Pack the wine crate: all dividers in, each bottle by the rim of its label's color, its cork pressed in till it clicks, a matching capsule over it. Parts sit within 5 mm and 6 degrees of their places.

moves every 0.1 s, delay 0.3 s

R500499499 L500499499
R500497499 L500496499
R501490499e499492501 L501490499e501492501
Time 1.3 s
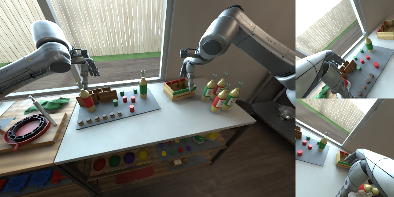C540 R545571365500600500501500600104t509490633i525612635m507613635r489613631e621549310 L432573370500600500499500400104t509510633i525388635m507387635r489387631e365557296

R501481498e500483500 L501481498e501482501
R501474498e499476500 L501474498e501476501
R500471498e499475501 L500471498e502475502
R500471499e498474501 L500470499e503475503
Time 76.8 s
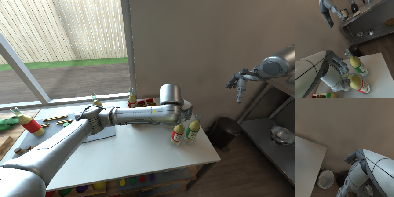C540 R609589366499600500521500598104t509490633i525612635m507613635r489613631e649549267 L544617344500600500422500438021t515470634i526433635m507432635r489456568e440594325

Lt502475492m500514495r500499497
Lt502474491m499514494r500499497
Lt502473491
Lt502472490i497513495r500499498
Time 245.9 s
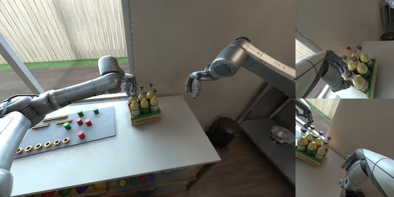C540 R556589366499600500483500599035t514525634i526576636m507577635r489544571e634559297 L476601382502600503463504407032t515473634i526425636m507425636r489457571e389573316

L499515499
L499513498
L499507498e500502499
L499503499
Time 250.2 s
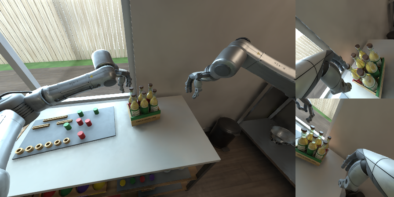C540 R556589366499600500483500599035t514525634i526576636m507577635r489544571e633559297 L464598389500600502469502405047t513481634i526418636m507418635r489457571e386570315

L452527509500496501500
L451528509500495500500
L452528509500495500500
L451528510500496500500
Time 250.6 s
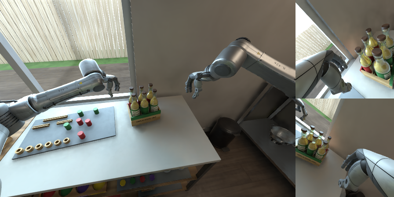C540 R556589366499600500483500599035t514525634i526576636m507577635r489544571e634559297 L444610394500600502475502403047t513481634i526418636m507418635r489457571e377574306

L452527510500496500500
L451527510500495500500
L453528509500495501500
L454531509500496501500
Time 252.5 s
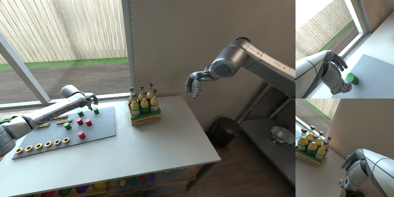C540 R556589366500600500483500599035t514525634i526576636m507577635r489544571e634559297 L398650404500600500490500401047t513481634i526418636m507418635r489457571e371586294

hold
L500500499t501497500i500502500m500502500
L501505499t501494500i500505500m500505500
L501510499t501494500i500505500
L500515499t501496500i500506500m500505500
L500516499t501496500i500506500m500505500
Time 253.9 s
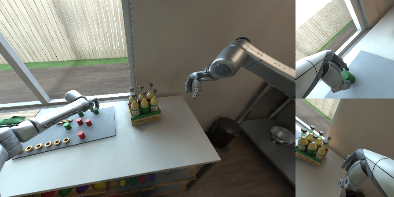C540 R556589366500600500483500599035t514525634i526576636m507577635r489544571e634559297 L398659404500600500490500401028t514474634i526431636m507429636r489457571e373591295

Lt501486497r500500497
Lt501486497r500500497
L500498499t501486497r500500497
L500490499t501485497r500499497
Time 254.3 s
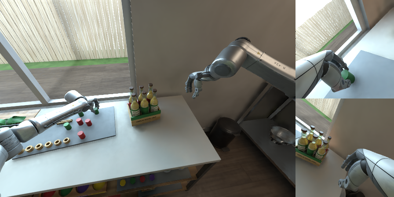C540 R556589366500600500483500599035t514525634i526576636m507577635r489544571e634559297 L398659404500600500490500401026t515471634i526430636m507429635r490456568e373591295

L500478499t501485497r500499497
L500463499500501500500t501485496
L501453499500502500500t501486496r500499498
L501446499500503500500t501486496
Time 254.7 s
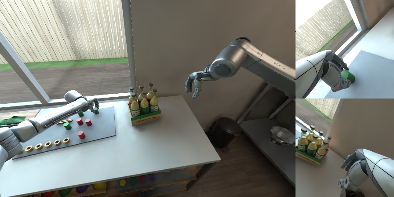C540 R556589366500600500483500599035t514525634i526576636m507577635r489544571e634559297 L398658404500600500490500401026t515472634i526430636m507429635r490456564e373591294

L502443499t501486496r499499499e491469503
L504442499500502499500t501486496r499499499
L508443498500503500500t501486497
L516446498499503500500t501486497
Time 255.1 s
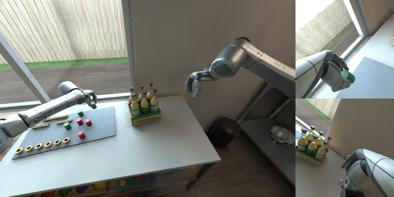C540 R556589366500600500483500599035t514525634i526576636m507577635r489544571e634559297 L398641404499600500488500401026t515471634i526430636m507429635r489455561e369582294

L523449498499503500500t501486497
L532454498499503500500t501486496
L540460497500503500500t501486496
L547468496500503500500t501486496
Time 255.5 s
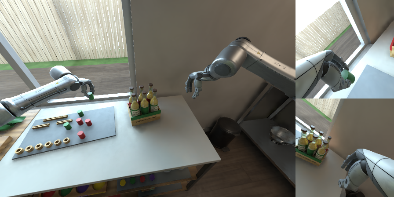C540 R556589366500600500483500599035t514525634i526576636m507577635r489544571e634559297 L400621404499600501485501401026t515471634i526430636m507429635r489454560e366571295

L551475496500503500500t501486497e517492521
L553481496t501486497
L554485495500502499500t501486497
L555487495499503499500t501486497
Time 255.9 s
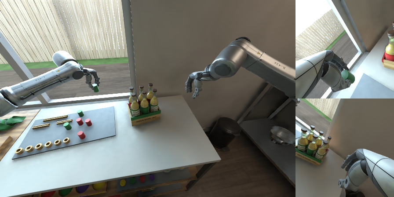C540 R556589366500600500483500599035t514525634i526576636m507577635r489544571e634559297 L416602403500600501480500402026t515471634i526430636m507429635r488454560e369565300

L555488495499503500500t501486497
L555488496500503500500t501486496
L554488496t501486496
L554487495500502500500t501486496
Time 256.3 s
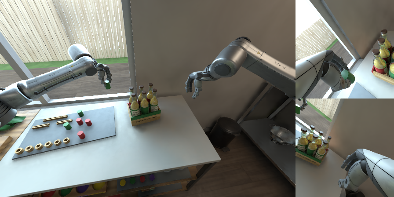C540 R556589366500600500483500599035t514525634i526576636m507577635r489544571e634559297 L438596402500600500477500403026t515472634i526430636m507429635r488454560e377564309

L555487495500503500500t501486497e535494523
L554487495t501486497e537494522
L554487496500502499500t501486497e538495520
L554488495500503499500t501486497e541494520
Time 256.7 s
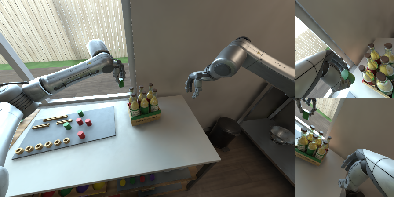C540 R556589366500600500483500599035t514525634i526576636m507577635r489544571e634559297 L461591400500600500474500403026t515471634i526430636m507429635r488454560e389563318

L554488495501503500500t501486496e542493518
L554488495501502500500t501486496e543492516
L553492495501502500500t501486496
L546505496500502500500t501486497
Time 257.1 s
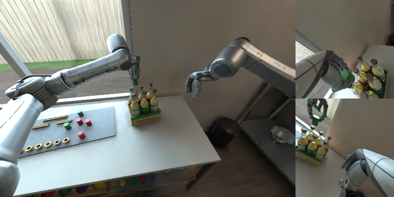C540 R556589366500600500483500599035t514525634i526576636m507577635r489544571e633559297 L483586399500600500471500404026t515472634i526430636m507429635r488454560e404560327

L536518496500502499500t501486497m499507497
L521524497t501486497
L508521498t501486497
L500512499t501486497
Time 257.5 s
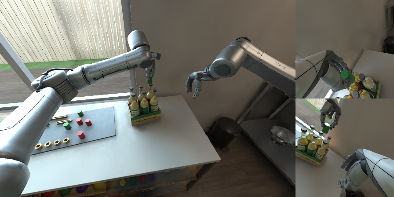C540 R556589366499600500483500599035t514525634i526576636m507577635r489544571e633559297 L503583398499600500468500405026t515471634i526430636m507429635r488454560e421558332

Lt501485496m500506498
L499500498501500500500t501485496
Lt501485496
Lt500486497
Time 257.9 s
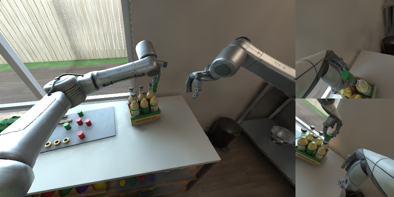C540 R556589366499600500483500599035t514525634i526576636m507577635r489544571e633559297 L511593397500600500467500406026t515472634i526430636m506429635r488454560e425563333

Lt500486497
Lt500486497
L497499499t500485496
L496499499t500485496
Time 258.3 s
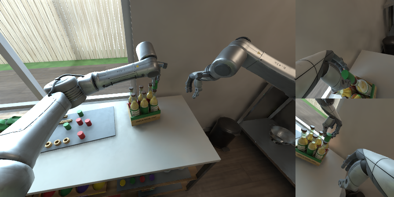C540 R556589366499600500483500599035t514525634i526576636m507577635r489544571e633559297 L511593397500600501467500406026t515471634i526430636m507429635r488454560e425564333

Lt500485496
Lt500486496
L499498498t500486496
Lt500486497
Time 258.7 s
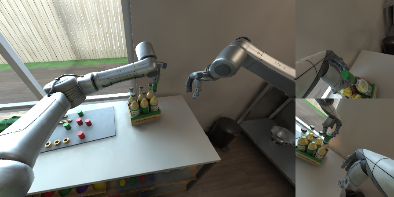C540 R556589366499600500483500599035t514525634i526576636m507577635r489544571e633559297 L510593398500600501467500406026t515472634i526430636m507429635r488454560e424564332

L499501498t500486497
L500508499t500486497
L500513498t500485496
L500516499t500485496
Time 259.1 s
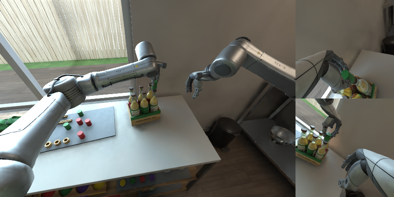C540 R556589366499600500483500599035t514525634i526576636m507577635r489544571e633559297 L510593397500600501467500406026t515472634i526430636m507429635r488454560e424564332

L499518499500500500500t500485496
L499520498t500486496
L499519498t500486497e500509498
L499518499t500486497
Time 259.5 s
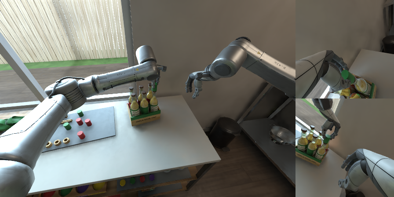C540 R556589366499600500483500599035t514525634i526576636m507577635r489544571e633559297 L510597397500600500467500406026t515472634i526430636m507429635r488454560e424567332

L498514499t500486497
L498508498t500485496
Lt500485496
L499500499t500485496
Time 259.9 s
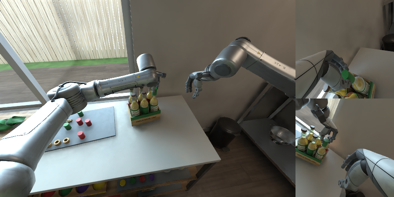C540 R556589366499600500483500599035t514525634i526576636m507577635r489544571e633559297 L511606397500600500467500406026t515472634i526430636m507429635r488454560e424571331

Lt499486496
Lt500491498i499505499m500504499
L499499499t500498500i500501500m500501500
L499498499t500501500i500499500m500499500
hold
Li500499500m500499500
Lt500501500i500499500m500499500
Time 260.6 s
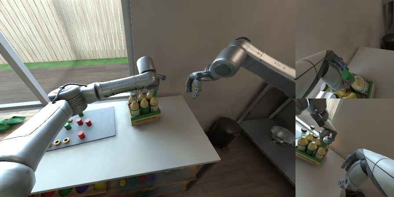C540 R556589366499600500483500599035t514525634i526576636m507577635r489544571e633559297 L511608397500600500467500406027t515473634i526430636m507429635r488454560e424572331

Lt499504500i500495500m500495500
Lt499506500i500493500m500494500r500502504
Lt500503500r500501506
Lm500498500r500500507
L499495499m500499500r501501506
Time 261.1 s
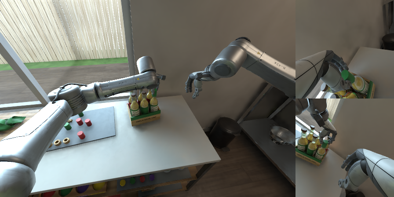C540 R556589366499600500483500599035t514525634i526576636m507577635r489544571e633559297 L511608397500600500467500406032t514475634i526427636m507426635r488454560e424572331

L499486498t500503500i500496500m500496500r501501505
L497475498500499500500
L493464498500498500500r500501502
L483463496500497500500
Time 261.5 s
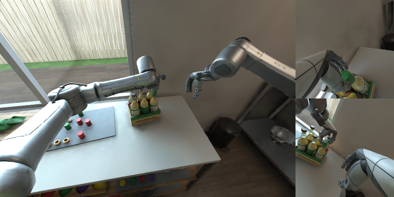C540 R556589366499600500483500599035t514525634i526576636m507577635r489544571e633559297 L511607397500600500467500406041t514478634i526421636m507421635r489456569e424572331

L465473492500496500500
L449487490500495500500e459495490
L441500489499495500500e453501485
L441506489499496500500e454505482
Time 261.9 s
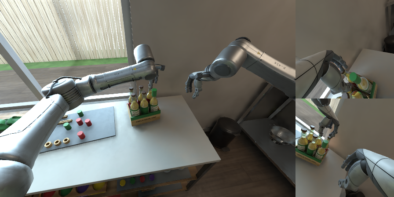C540 R556589366499600500483500599035t514525634i526576636m507577635r489544571e633559297 L506594396500600501470501405047t513481634i526418636m507418635r489457571e422565332

L442510488499496500500e455507479
L442511488499496501500
L442510488499496501500
L441510489499496500500
